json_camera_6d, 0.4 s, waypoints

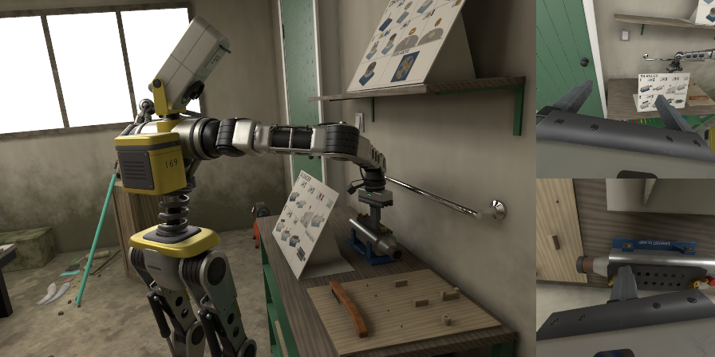R 357 153 1133, 9 97 20, -43 -15 89, 0. L -318 -267 1492, 98 21 5, -2 36 -93, 110. Base. Camera 552, -9 -97 -21
{"right": {"position": [0.357, 0.153, 1.133], "rotation": [-0.899, 0.168, -0.404, -0.428, -0.147, 0.892], "gripper": 0.000}, "left": {"position": [-0.318, -0.267, 1.492], "rotation": [0.215, -0.911, -0.352, -0.025, 0.355, -0.934], "gripper": 0.110}, "base": [0.000, 0.000, 0.000]}

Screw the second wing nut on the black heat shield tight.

{"right": {"position": [0.378, 0.144, 1.144], "rotation": [-0.864, 0.311, -0.397, -0.439, -0.078, 0.895], "gripper": 0.000}, "left": {"position": [-0.318, -0.267, 1.491], "rotation": [0.216, -0.911, -0.352, -0.025, 0.355, -0.934], "gripper": 0.110}, "base": [0.000, 0.000, 0.000]}
